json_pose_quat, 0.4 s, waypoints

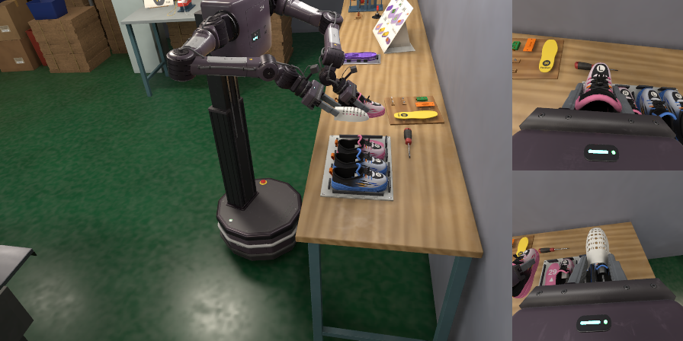R 601 -278 341, 79 21 -57, 26 -97 1, 38. L 610 27 197, 73 24 -64, 31 -95 0, 53. Base. Camera 1083 -1462 1061, -47 65 -60, 85 51 -12
{"right": {"position": [0.601, -0.278, 0.341], "rotation": [0.057, -0.880, -0.117, -0.458], "gripper": 0.038}, "left": {"position": [0.610, 0.027, 0.197], "rotation": [0.065, -0.895, -0.142, -0.417], "gripper": 0.053}, "base": [0.000, 0.000, 0.000]}

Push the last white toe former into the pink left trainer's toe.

{"right": {"position": [0.599, -0.285, 0.340], "rotation": [0.060, -0.879, -0.115, -0.459], "gripper": 0.035}, "left": {"position": [0.608, 0.021, 0.199], "rotation": [0.067, -0.895, -0.141, -0.418], "gripper": 0.041}, "base": [0.000, -0.001, -0.002]}
